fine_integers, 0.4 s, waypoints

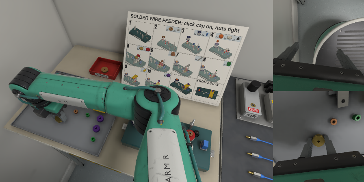R 477 191 879, 0 0 -100, -10 -100 0, 34. L 185 247 432, 16 -1 -99, -20 -98 -2, 110. Camera 262 -185 1434, 58 16 -80, 22 -97 -3
47708,19124,87921,-31365,1559,-24,3379,18480,24707,43217,-31108,3156,-2456,11000

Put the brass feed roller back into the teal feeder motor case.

47688,17877,95476,-31355,1561,-41,2416,18477,24721,43217,-31091,3175,-2450,11000
